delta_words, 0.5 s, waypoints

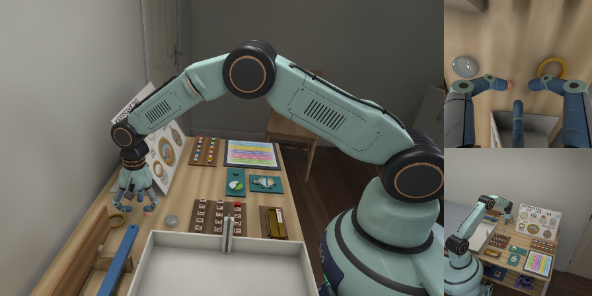R -215 572 644, -1 100 0, -91 0 41, 38, tips 0 -27 132, 23 13 132, -24 14 132. Base. Camera 601, 3 48 87, 100 -6 0

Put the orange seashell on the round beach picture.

R left 7 up 1 away 5 ccw 35 open 1t500500500i500500500m500500500 B500500500
